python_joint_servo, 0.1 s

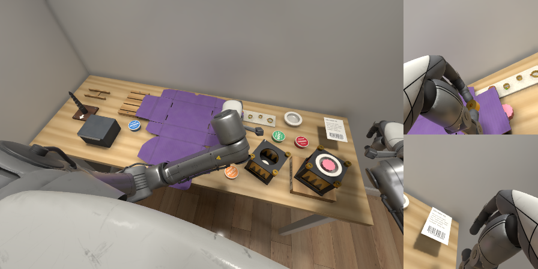R joints 12 43 -22 121 9 -67 42, 625 -337 992, 31 -6 -95, 95 0 31, 14, tips 16 29 122, 18 72 124, 7 47 80, -11 43 71. L joints 16 13 -44 115 -23 -88 65, 575 86 944, 27 -6 -96, -93 -29 -24, 5, tips 17 -36 122, 18 -65 123, 7 -49 68, -11 -46 60. Torso joints 824. Base. Head 24 56. Camera 119 27 1511, 51 23 -83, 40 -92 0
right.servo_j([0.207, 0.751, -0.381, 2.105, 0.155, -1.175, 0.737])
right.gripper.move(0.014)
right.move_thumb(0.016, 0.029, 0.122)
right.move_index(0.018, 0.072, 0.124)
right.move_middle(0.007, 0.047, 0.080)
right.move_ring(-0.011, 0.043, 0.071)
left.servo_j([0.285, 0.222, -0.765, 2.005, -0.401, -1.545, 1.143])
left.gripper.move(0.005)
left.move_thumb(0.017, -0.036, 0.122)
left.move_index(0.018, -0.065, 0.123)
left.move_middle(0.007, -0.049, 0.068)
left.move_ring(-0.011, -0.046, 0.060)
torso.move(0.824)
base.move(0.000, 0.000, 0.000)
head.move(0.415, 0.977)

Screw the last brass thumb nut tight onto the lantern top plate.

right.servo_j([0.207, 0.752, -0.381, 2.105, 0.156, -1.175, 0.737])
right.move_thumb(0.016, 0.030, 0.123)
left.servo_j([0.412, 0.188, -0.870, 1.921, -0.301, -1.659, 1.227])
left.gripper.move(0.000)
left.move_thumb(0.017, -0.044, 0.120)
left.move_index(0.019, -0.058, 0.120)
head.move(0.413, 0.977)
